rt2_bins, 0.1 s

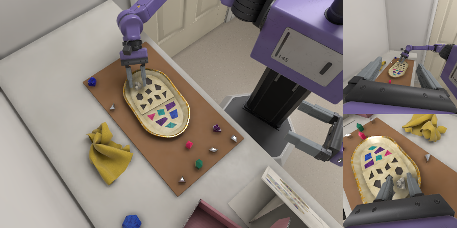R 437 -442 48, 50 49 -71, 70 -71 0, 38. L 411 56 336, 7 -99 -7, -98 -6 -18, 94. Camera 799 -31 928, -35 -25 -91, -60 80 1

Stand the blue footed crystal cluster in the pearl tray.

0 133 119 137 128 128 124 152 128 128 128 128 128 128 0
